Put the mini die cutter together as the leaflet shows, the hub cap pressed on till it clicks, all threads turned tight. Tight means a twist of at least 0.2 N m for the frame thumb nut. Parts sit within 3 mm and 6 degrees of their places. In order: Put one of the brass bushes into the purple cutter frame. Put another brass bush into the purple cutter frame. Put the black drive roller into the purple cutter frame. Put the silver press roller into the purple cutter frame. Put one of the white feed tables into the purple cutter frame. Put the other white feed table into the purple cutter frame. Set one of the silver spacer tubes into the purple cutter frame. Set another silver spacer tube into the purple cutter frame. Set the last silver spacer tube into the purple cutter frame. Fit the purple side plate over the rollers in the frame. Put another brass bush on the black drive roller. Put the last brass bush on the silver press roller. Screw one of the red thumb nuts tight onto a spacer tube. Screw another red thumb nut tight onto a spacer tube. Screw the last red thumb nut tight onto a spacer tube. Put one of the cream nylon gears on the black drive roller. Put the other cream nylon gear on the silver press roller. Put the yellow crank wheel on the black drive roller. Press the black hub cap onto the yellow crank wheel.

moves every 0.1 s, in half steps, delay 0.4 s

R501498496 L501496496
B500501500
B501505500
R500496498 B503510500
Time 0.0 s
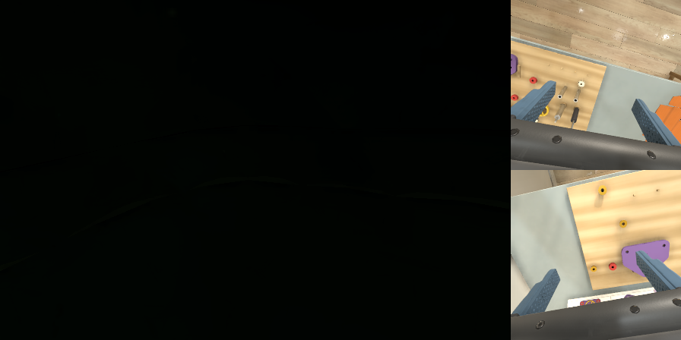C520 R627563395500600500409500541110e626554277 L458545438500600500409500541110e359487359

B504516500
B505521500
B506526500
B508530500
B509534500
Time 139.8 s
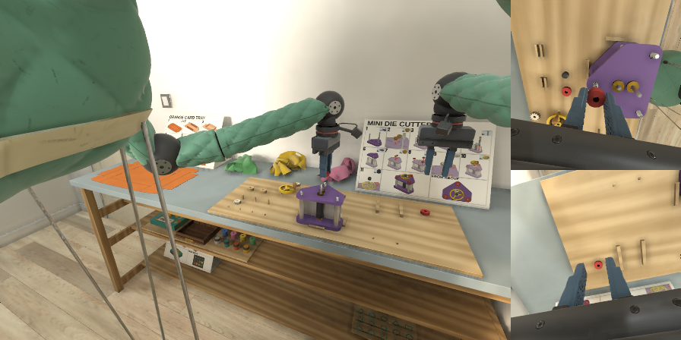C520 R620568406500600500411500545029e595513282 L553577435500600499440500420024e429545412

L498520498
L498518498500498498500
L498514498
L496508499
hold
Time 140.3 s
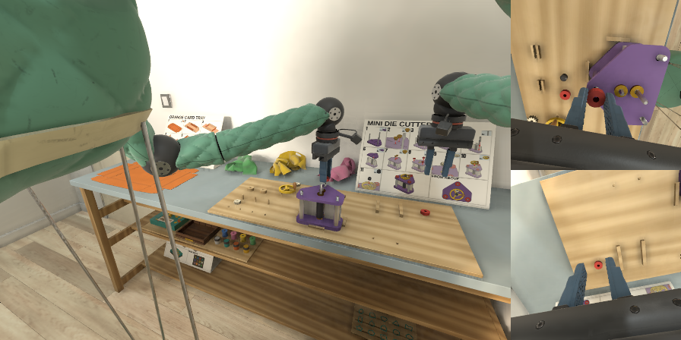C520 R620568406500600500411500545029e595513282 L553582436500600499440500420024e429546411

hold
L498498500502550500500e507474538
L498498500502598500500
L496498501500618500500
L496498501500622500500e503450568
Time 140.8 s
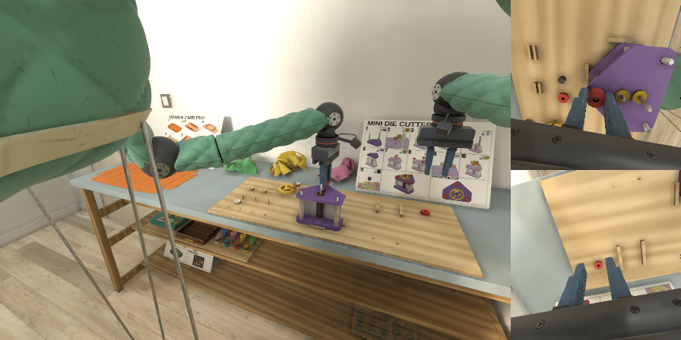C520 R620568406500600500411500545029e595513282 L553585435501600499441500419023e429547410

L496498501502620500500
L496498499502622500500
L496498499502622500500e509448555
L496498499502622498500
L496498501502620500500
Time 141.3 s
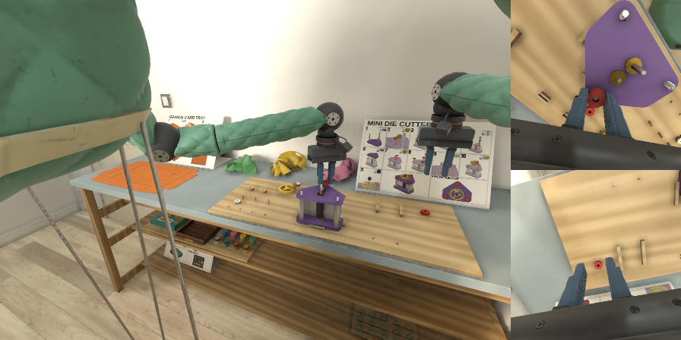C520 R620568406500600500411500545029e595513282 L553585435500600499400500495023e426539424

L496498501502622500500e518446540
L496498499502620500500
L496498501502620500500
L496498501502620500500
L496498501502620500500e523450527
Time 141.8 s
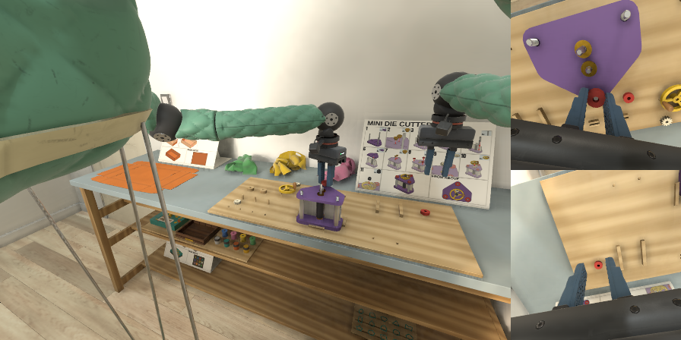C520 R620568406500600500411500545029e595513282 L553585435500600500450501587023e426528438

L496498501502620500500
L496498501502620498500
L496498501502620498500e523456519
L496498501502620498500
L496498501502618498500
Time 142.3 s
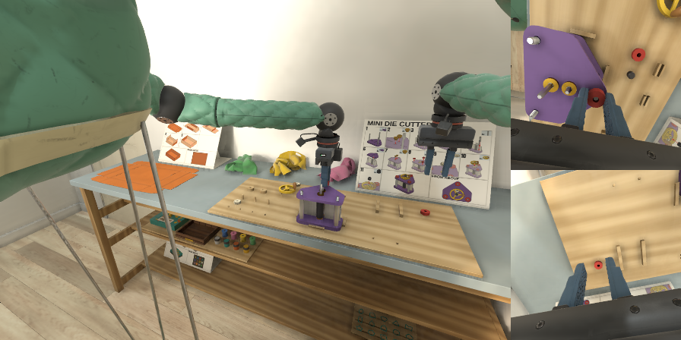C520 R620568406500600500411500545029e595513282 L553585435500600500555500584023e427515448

L496498501502618498500
L496498501502614498500e525464507
L496498501502614498500
L496498501502614498500
L496498501502614500510
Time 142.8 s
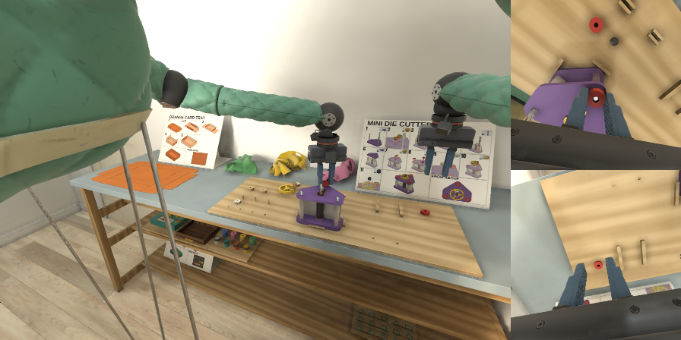C520 R620568406500600500411500545029e595513282 L553585435500600500599500490023e430504454

L496498501502580500500
L496498501502538500500
hold
hold
hold
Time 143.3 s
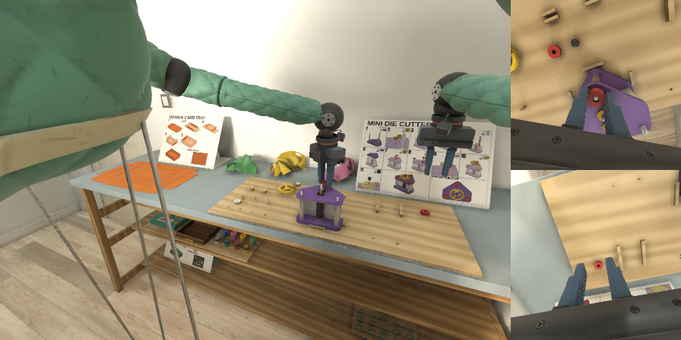C520 R620568406500600500411500545029e595513282 L553586435500600500544500410031e432495458

hold
L498496498500452498500e511512488
L498498498498406498500
L496498499498386500500
L496498499500384500500
L498496498500384500500e507534477
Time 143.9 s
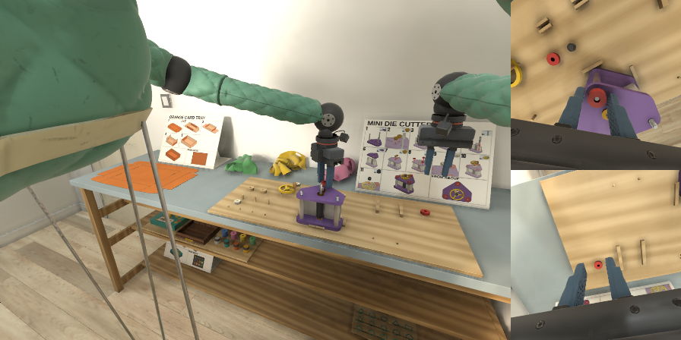C520 R620568406500600500411500545029e595513282 L553586436500600501539500408033e433494458

L498496498500384500500
L498496500500384500500
L498498498500386500500
L496498497500384500500e506538471
L496498497500380500500
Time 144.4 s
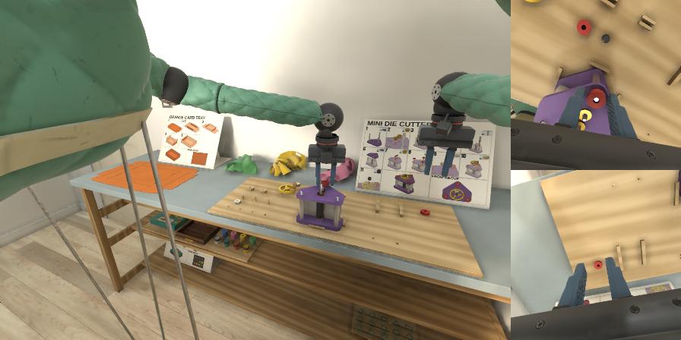C520 R620568406500600500411500545029e595513282 L553586436500600500599500488033e430501455

L498496500500380500500
L496498497500380500500
L498496500500378500500e510542463
L498498500500382500500
L498498500500380500500
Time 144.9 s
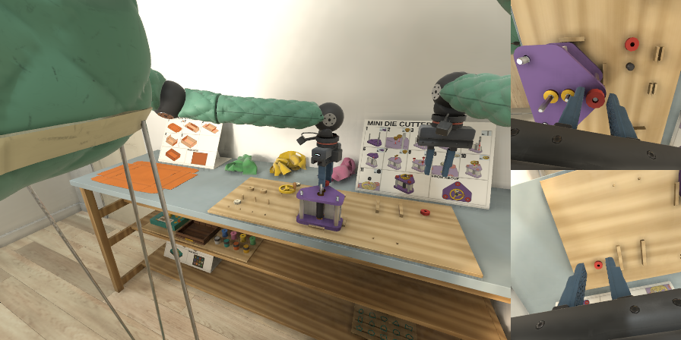C520 R620568406500600500411500545029e595513282 L553586435500600500559500581033e427512450

L496498497500378500500
L496498499500378500500e512540453
L496498497500378500500
L498496498500380500500
L498496498500380500500e520538443
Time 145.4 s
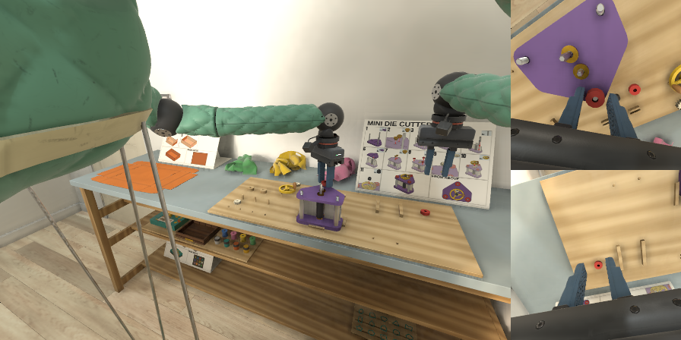C520 R620568406500600500411500545029e595513282 L553586436500600499454501589033e426524441

L496498499502382500500
L496498499502380500500
L498498498500382500500e525532436
L498496498500378500500
L498496498502382500500
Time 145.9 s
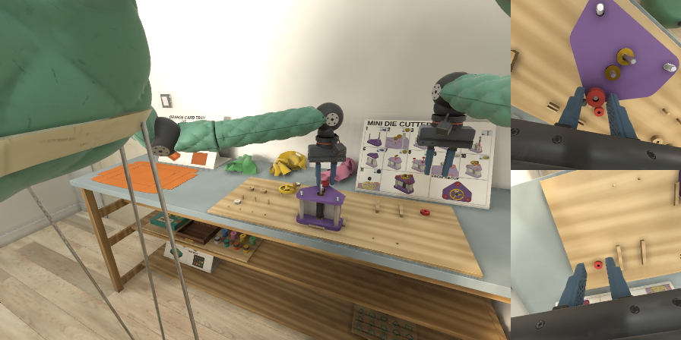C520 R620568406500600500411500545029e595513282 L553585436500600499400500497033e426536428

L496498497502380500467e533522427
L496498497502412500500
L498496498502458500500
L498496500
hold
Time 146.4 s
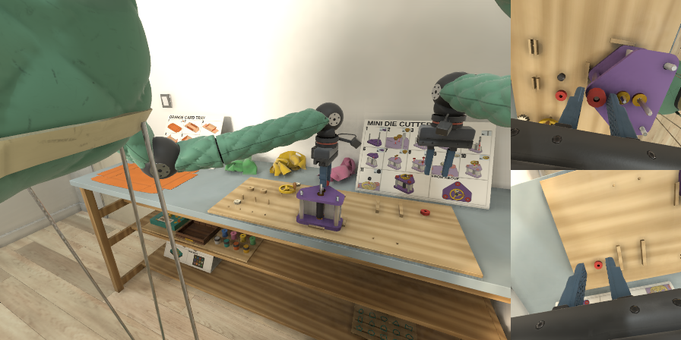C520 R620568406500600500411500545029e595513282 L553586435500600499457499410033e429547410

hold
L498496500500508498500
L498496500500550498500e503478537
L498496500500594500500
L498496500500618500500e495460576
L498496500500622498500
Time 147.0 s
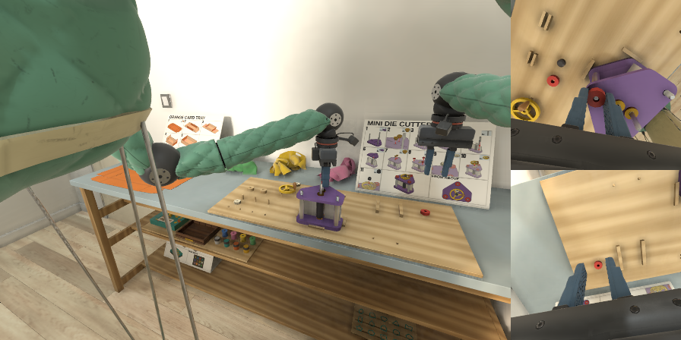C520 R620568406500600500411500545029e595513282 L553586435500600500485500401023e431550403

L496496499500624500500e499452573
L496496499502622500500
L496496499500620500500
L496494499500620500500e508448559
L494494499500620500500
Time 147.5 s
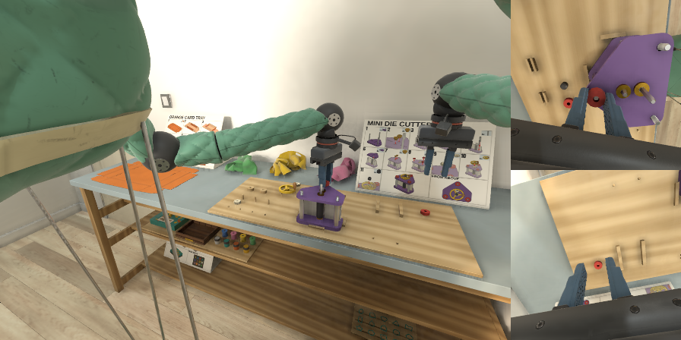C520 R620569407500600500411500545029e595513282 L553586435500600499420500440023e427544417

L494494499500622498500
L494494499500620498500
L494494499502622500500e518444542
L494494499502620500500
L494494499500622500500
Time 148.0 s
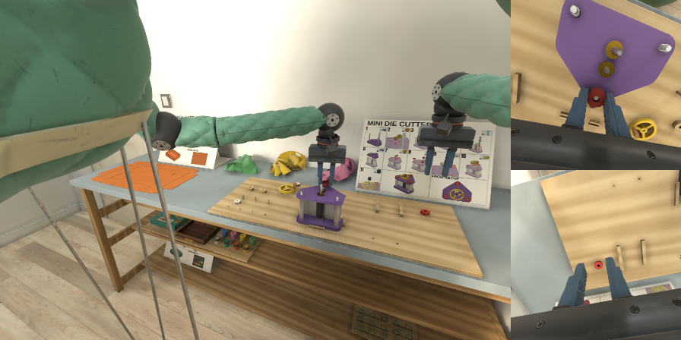C520 R620569406500600500411500545029e595513282 L553586435500600499411500545023e426532433

L496494499502620500500
L496494499502622500500e525448528
L496494501502622500500
L496494501502622500500
L498494502502620500500
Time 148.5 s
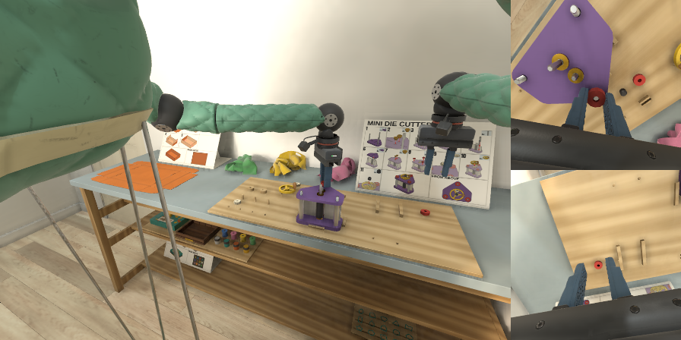C520 R620568406500600500411500545029e595513282 L553586435500600500500500600023e426520445

L498494502502616498500e525456515
L498494502500614498500
L498494502502618500500
L500494502502616498500
L500494502500616498500
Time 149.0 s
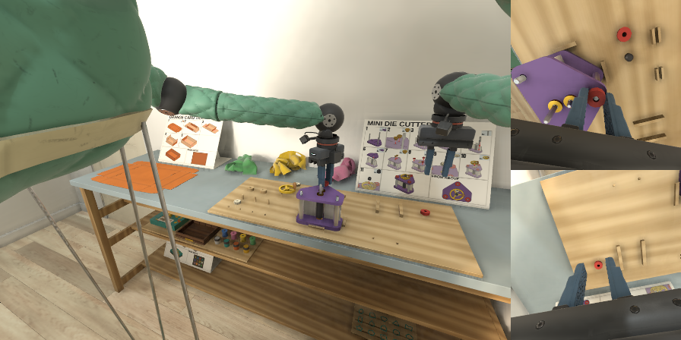C520 R620568406500600500411500545029e595513282 L553586435500600500590500544023e429508452

L500494502500616498500e525464505
L500494502502614498510
L500494500502586498500
L500494500500542498500
hold
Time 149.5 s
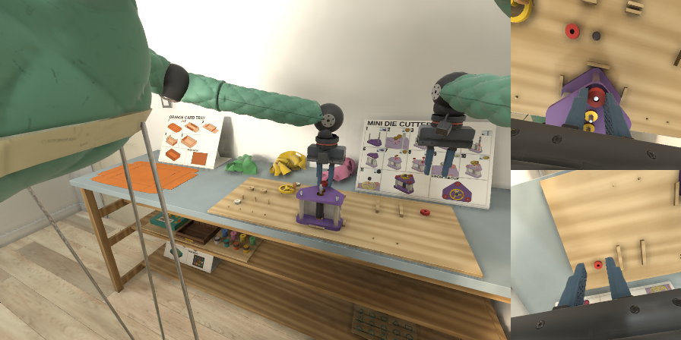C520 R620568406500600500411500545029e595513282 L553586435500600500582500443023e431498457

hold
hold
hold
L498496500500492500500
L498498500500454500500
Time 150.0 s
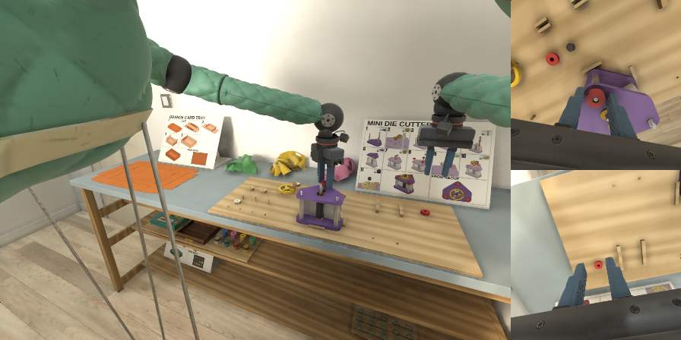C520 R620569406500600500411500545029e595513282 L553586435500600500537500407033e433493458

L498498500500412500500
L496498497500390500500e504532480
L496496497500386500500
L496496497500384500500
L496498499500386500500
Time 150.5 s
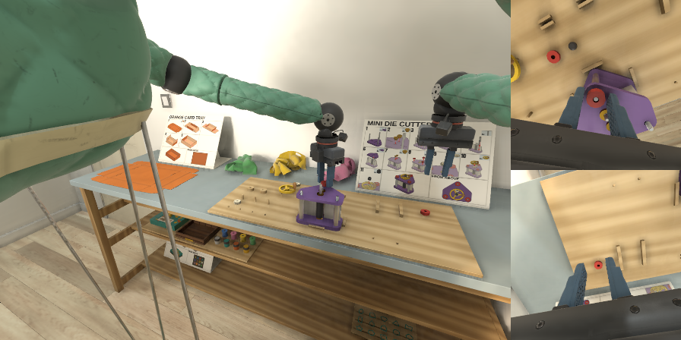C520 R620568406500600500411500545029e595513282 L553585436501600500549500413033e433494458

L498496500500384500500e507536475
L498498498500386500500
L498498498500386500500
L496498497500384500500
L496496497500384500500e506536469
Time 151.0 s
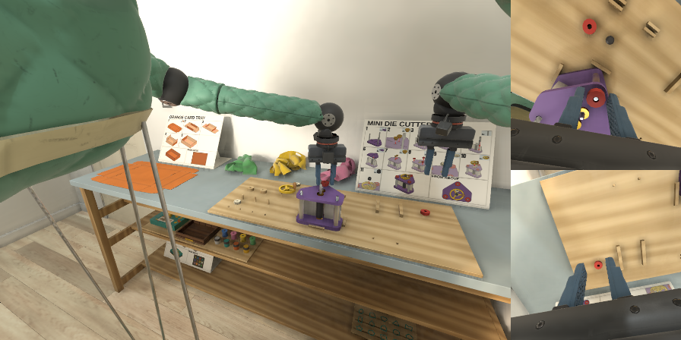C520 R620568406500600500411500545029e595513282 L553586436500600500600500498033e430503455

L496496497500382500500
L498496500500380500500
L498500500500380500500
L498498500502382500500e510540459
L496498499500378500500
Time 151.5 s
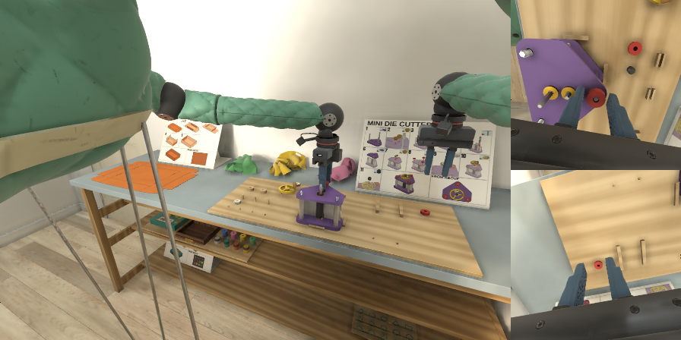C520 R620568406500600500411500545029e595513282 L553586435500600500551500586033e427513449

L496496499500380500500
L496498499500382500500e514540452
L498498498500382500500
L498498498500380500500
L498498498502380500500e520536441
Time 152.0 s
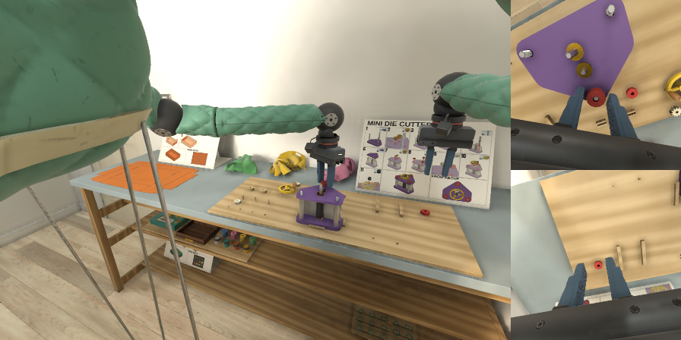C520 R620569406500600500411500545029e595513282 L553585435500600499445500584033e426526440

L498496498502376500500
L498496498500382500500
L496498499500380500500e526532434
L496498499502380500500
L496496499502382500500e530522431
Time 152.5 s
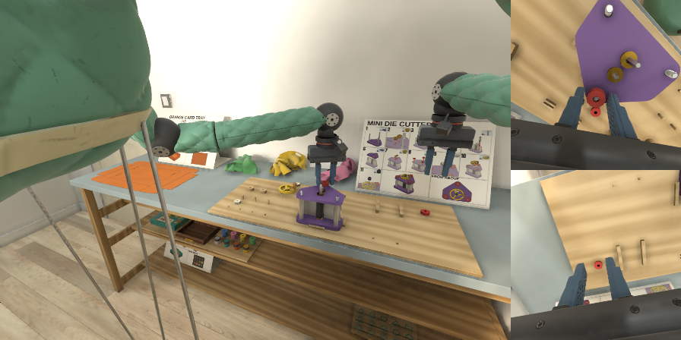C520 R620568406500600500411500545029e595513282 L553586436500600499401500489033e426538426

L499496496502406500467
L498496498502452500500
hold
hold
hold
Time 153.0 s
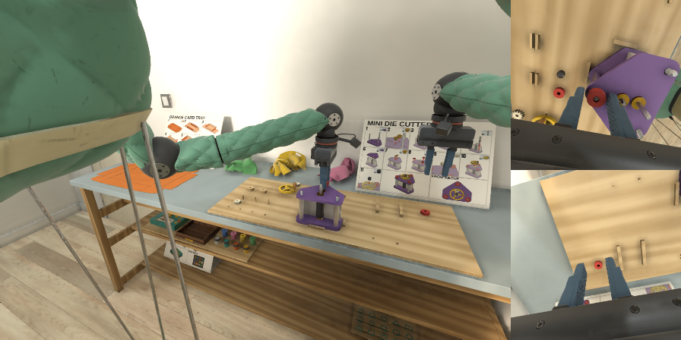C520 R620568406500600500411500545029e595513282 L553586436500600499465499406033e429548408

hold
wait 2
L498496500500550498500e503480537
L498496500500598498500
L496496499500620500500e494458578
L498496500502620500500
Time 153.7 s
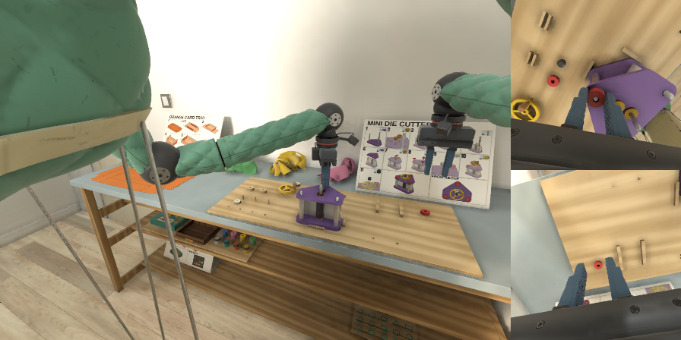C520 R620568406500600500411500545029e595513282 L553586435500600500485500401024e431549404

L498496500502622500500
L498496500502622500500e505450566
L498496500502624498500
L496496501500622498500
L496496501500624500500e512444553
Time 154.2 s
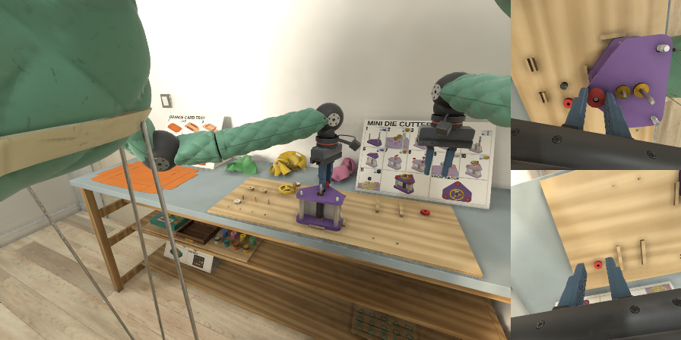C520 R620568407500600500411500545029e595513282 L553586435500600499420500440023e427543418

L496496501502620500500
L496496499502620498500
L498496500502622498500e518448540
L498496500502622500500
L496496499500622500500
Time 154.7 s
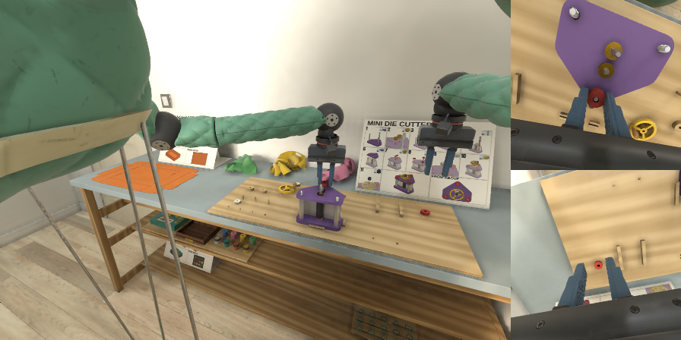C520 R620568406500600500411500545029e595513282 L553586435500600499411500546023e426531434

L496496501500624500500
L496496501502620500500e523450527
L496496499502622500500
L496496499502622498500
L496496499502620498500
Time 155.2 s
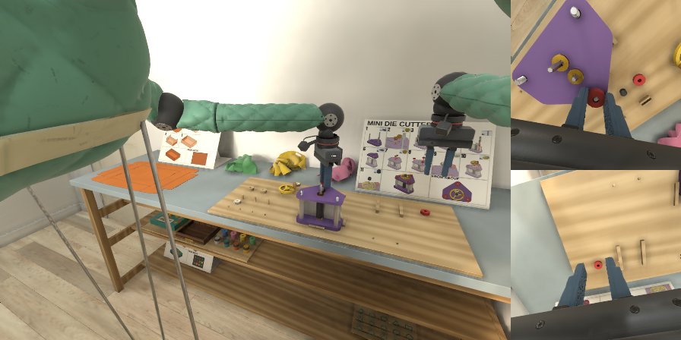C520 R620568406500600500411500545029e595513282 L553586435500600500501500600023e426519445

L496496499502616500500e526456513
L496496499502618500500
L496496499502616500500
L496496499502618498500
L496496499502616498500e524466505
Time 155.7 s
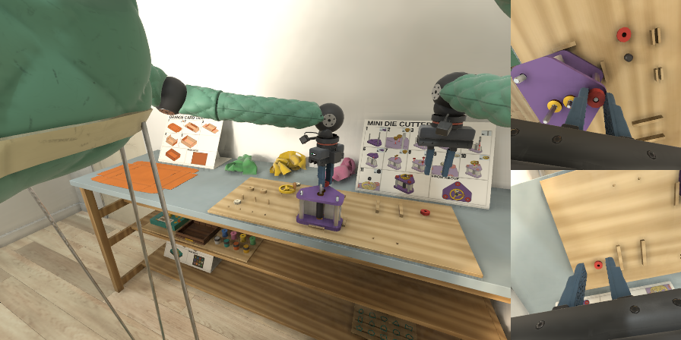C520 R620569406500600500411500545029e595513282 L553586435500600500589500545023e429508452

L496496499500616498500
L496496499500614500510
L496496499500586500500
L496496499500542500500
hold
